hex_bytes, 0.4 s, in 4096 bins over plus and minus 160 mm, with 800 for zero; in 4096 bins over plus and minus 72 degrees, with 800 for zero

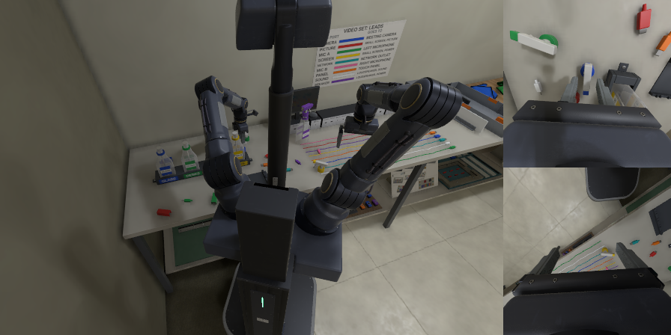R 385 651 798, 0 100 0, -97 0 24, 110. L -83 883 1171, -1 100 1, 34 1 -94, 35. Base. Camera 970, -2 69 73, 100 3 0

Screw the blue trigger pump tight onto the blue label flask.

8008008008008008000008018089947F4801809CE5800800800
